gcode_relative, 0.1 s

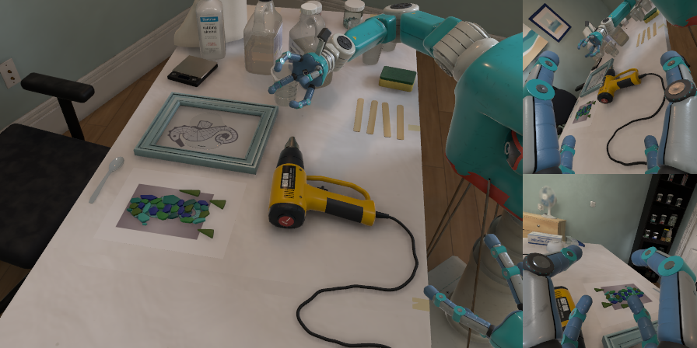R 398 -427 211, 93 34 10, 34 -76 -55, 73, tips 0 -47 123, 39 0 123, 0 39 123, -39 0 123. L 458 112 211, -30 -94 -15, -95 30 -3, 126, tips 0 73 123, 73 0 123, 0 -73 123, -73 0 123. Camera 903 256 778, -39 -60 -70, -83 55 -1

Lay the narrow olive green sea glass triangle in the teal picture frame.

T1 G91 G1 X21.9 Y1.6 Z-6.7 A2.8 B1.7 C-2.1 S54.4
T1 M100 (thumb) 0.0 3.7 0.0
T1 M100 (index) -3.2 0.0 0.1
T1 M100 (middle) 0.0 -3.2 0.1
T1 M100 (ring) 3.2 0.0 0.1
